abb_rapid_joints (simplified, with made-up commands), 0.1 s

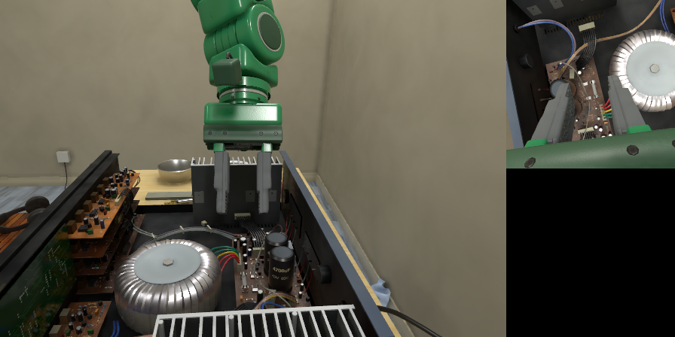R joints -25 11 -3 27 -25 21 -42, 544 94 144, -3 -52 -85, -100 8 -1, 39. Camera 518 -274 333, 10 93 -36, 100 -9 2
MoveAbsJ [-24.9,10.6,-2.8,26.5,-25.3,20.6,-41.9], v10, fine, tool0;
g_MoveTo 39.0;

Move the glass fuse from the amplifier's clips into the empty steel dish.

MoveAbsJ [-25.8,10.8,-3.4,26.8,-26.2,19.9,-43.7], v100, fine, tool0;
